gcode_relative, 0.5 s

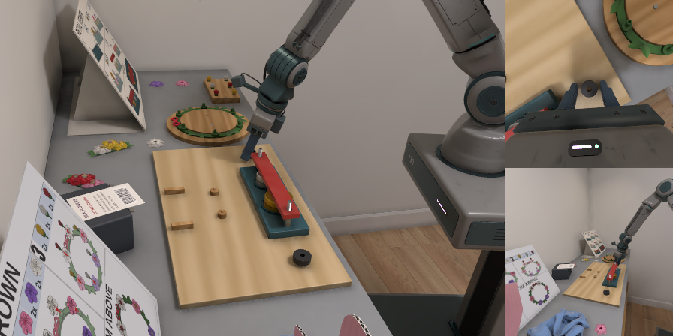R 566 -67 31, 30 -8 -95, -26 -97 0, 42. Camera 639 969 586, -7 -86 -50, -100 4 7

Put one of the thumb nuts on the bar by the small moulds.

G91 G1 X-1.1 Y3.2 Z26.9 A0.0 B0.0 C1.6 S23.1
